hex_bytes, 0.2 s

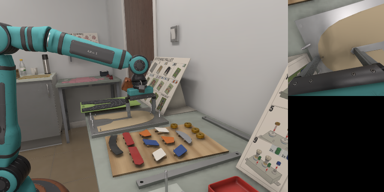R -23 283 831, 1 100 1, -94 2 -35, 110. Camera 310, -1 24 97, 100 4 0

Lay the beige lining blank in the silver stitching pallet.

7DC80771E800800800000
